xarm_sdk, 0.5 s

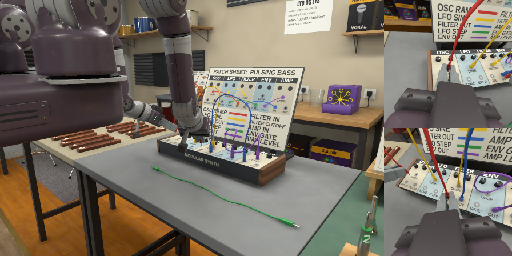R 522 -23 108, 69 37 -62, 47 -88 0, 9. L 560 160 109, 82 -23 -53, -27 -96 0, 9. Base. Camera -130 -599 363, 71 67 -25, 68 -73 -2
right.set_servo_cartesian([521.7, -23.0, 107.7, -179.6, -51.9, 27.6])
right.set_gripper_position(79)
left.set_servo_cartesian([559.7, 160.0, 109.4, -179.5, -58.1, -16.4])
left.set_gripper_position(79)
base.move(0.0, 0.0, 0.0)

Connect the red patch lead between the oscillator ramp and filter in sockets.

right.set_servo_cartesian([537.3, -11.3, 98.7, -180.1, -52.4, 27.7])
right.set_gripper_position(0)
left.set_servo_cartesian([575.8, 154.6, 98.4, -179.4, -58.4, -16.3])
left.set_gripper_position(0)
base.move(0.0, -0.1, 0.0)
